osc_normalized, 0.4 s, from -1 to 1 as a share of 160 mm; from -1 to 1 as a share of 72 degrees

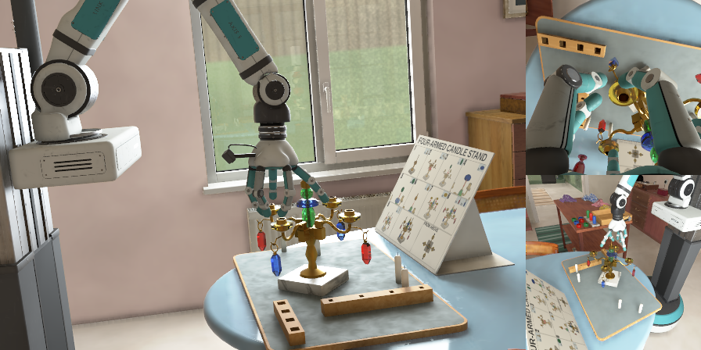R 468 2 229, -6 -8 -100, 60 80 -10, 158, tips 0 -26 146, 23 -8 147, 69 95 129, -69 95 129, -23 -7 147. Base. Camera 434 -1369 543, 1 99 -17, 100 -3 -9

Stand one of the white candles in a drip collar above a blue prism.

[0.219, -0.181, 0.118, 0.004, -0.007, -0.013, -0.37, 0.000, 0.032, 0.002, -0.027, 0.003, 0.001, -0.133, -0.181, 0.108, 0.132, -0.174, 0.108, 0.021, 0.004, -0.005, 0.000, 0.000, 0.000]
